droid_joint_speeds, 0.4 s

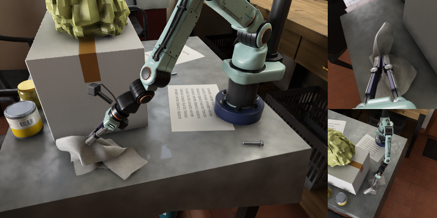R joints 64 51 -1 101 25 -8 -148, 123 -505 90, -14 -68 -71, -98 19 1, 2. Camera 640 -435 540, -78 19 -59, 24 97 0

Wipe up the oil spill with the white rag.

[0.05, 0.52, -0.01, -0.62, 0.03, 0.02, -0.02, 1.00]
